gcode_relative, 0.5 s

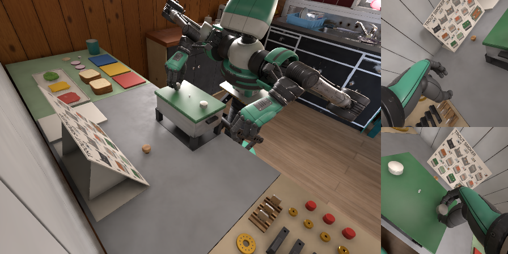R 470 -14 192, 2 0 -100, 94 34 2, 24, tips 15 27 124, 24 66 125, 6 65 125, -10 43 56, -22 42 51. L 485 405 231, 0 0 -100, -97 26 0, 45, tips 15 -17 124, 24 -77 125, 6 -76 126, -10 -40 66, -21 -39 60. Base. Camera 904 668 638, -47 -60 -65, -82 57 7

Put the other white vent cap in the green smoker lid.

T1 G91 G1 X-0.6 Y-0.2 Z-6.4 A0.0 B0.0 C0.0 S25.2
T1 M100 (thumb) -1.7 -20.6 5.9
T1 M100 (index) 1.3 10.7 2.8
T1 M100 (middle) 0.3 10.4 3.9
T2 G91 G1 X0.0 Y0.0 Z0.0 A0.0 B0.0 C0.0 S44.4
